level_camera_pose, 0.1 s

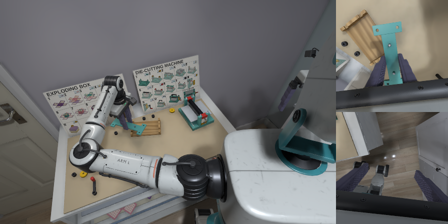R 510 528 499, 0 100 0, 100 0 -2, 128. L -243 666 554, 0 100 0, -36 0 -93, 33. Base. Camera 784, -4 73 69, 100 6 0
R628632375500600500600500498128 L439667388500600500464500407033 B500500500

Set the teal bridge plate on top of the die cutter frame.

R628632375500600500600500499128 L451663393500600499455500411023
